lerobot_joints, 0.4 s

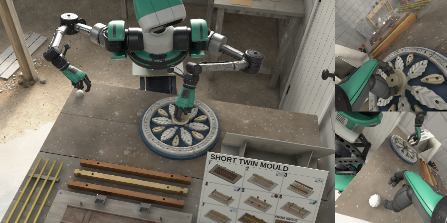R joints 107 130 -83 130 129 -85 -68, 258 -388 76, 1 0 -100, 35 94 1, 48, tips 15 16 124, 24 79 126, 6 79 126, -10 40 66, -22 39 60. L joints 99 55 -73 128 69 -77 50, 476 89 94, 0 0 -100, -91 40 0, 35, tips 16 -22 125, 24 -72 126, 6 -72 125, -10 -43 56, -22 -42 51. Torso joints 163. Base. Camera 1579 -47 1309, -68 5 -73, 5 100 1
{"right_j1.pos": 107.0, "right_j2.pos": 129.8, "right_j3.pos": -82.8, "right_j4.pos": 129.9, "right_j5.pos": 129.2, "right_j6.pos": -85.0, "right_j7.pos": -67.8, "right_grip.pos": 50, "right_thumb_x.pos": 15.1, "right_thumb_y.pos": 15.5, "right_thumb_z.pos": 124.4, "right_index_x.pos": 23.9, "right_index_y.pos": 78.6, "right_index_z.pos": 125.7, "right_middle_x.pos": 6.0, "right_middle_y.pos": 78.6, "right_middle_z.pos": 125.8, "right_ring_x.pos": -10.2, "right_ring_y.pos": 40.1, "right_ring_z.pos": 66.3, "right_little_x.pos": -21.8, "right_little_y.pos": 38.7, "right_little_z.pos": 59.9, "left_j1.pos": 99.4, "left_j2.pos": 54.8, "left_j3.pos": -73.3, "left_j4.pos": 127.8, "left_j5.pos": 68.9, "left_j6.pos": -77.5, "left_j7.pos": 49.6, "left_grip.pos": 37, "left_thumb_x.pos": 15.7, "left_thumb_y.pos": -21.8, "left_thumb_z.pos": 124.6, "left_index_x.pos": 23.7, "left_index_y.pos": -71.5, "left_index_z.pos": 125.5, "left_middle_x.pos": 6.2, "left_middle_y.pos": -72.3, "left_middle_z.pos": 125.0, "left_ring_x.pos": -10.4, "left_ring_y.pos": -42.6, "left_ring_z.pos": 56.0, "left_little_x.pos": -22.0, "left_little_y.pos": -41.7, "left_little_z.pos": 51.0, "t1.pos": 163.5, "forward.pos": 0.0, "left.pos": 0.0, "turn_left.pos": 0.0}

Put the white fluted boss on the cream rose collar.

{"right_j1.pos": 106.4, "right_j2.pos": 134.8, "right_j3.pos": -86.2, "right_j4.pos": 129.1, "right_j5.pos": 127.5, "right_j6.pos": -85.3, "right_j7.pos": -73.4, "right_grip.pos": 50, "right_thumb_x.pos": 15.4, "right_thumb_y.pos": 15.7, "right_thumb_z.pos": 124.4, "right_index_x.pos": 23.9, "right_index_y.pos": 77.9, "right_index_z.pos": 125.7, "right_middle_x.pos": 6.0, "right_middle_y.pos": 77.8, "right_middle_z.pos": 125.8, "right_ring_x.pos": -10.3, "right_ring_y.pos": 40.3, "right_ring_z.pos": 65.5, "right_little_x.pos": -21.5, "right_little_y.pos": 38.6, "right_little_z.pos": 59.9, "left_j1.pos": 99.5, "left_j2.pos": 54.8, "left_j3.pos": -73.2, "left_j4.pos": 127.9, "left_j5.pos": 68.9, "left_j6.pos": -77.6, "left_j7.pos": 49.7, "left_grip.pos": 21, "left_thumb_x.pos": 17.8, "left_thumb_y.pos": -41.7, "left_thumb_z.pos": 120.1, "left_index_x.pos": 22.3, "left_index_y.pos": -62.0, "left_index_z.pos": 123.5, "left_middle_x.pos": 6.1, "left_middle_y.pos": -63.0, "left_middle_z.pos": 122.1, "left_ring_x.pos": -10.1, "left_ring_y.pos": -42.2, "left_ring_z.pos": 56.2, "left_little_x.pos": -21.3, "left_little_y.pos": -40.9, "left_little_z.pos": 51.3, "t1.pos": 163.0, "forward.pos": 0.0, "left.pos": 0.0, "turn_left.pos": 0.0}
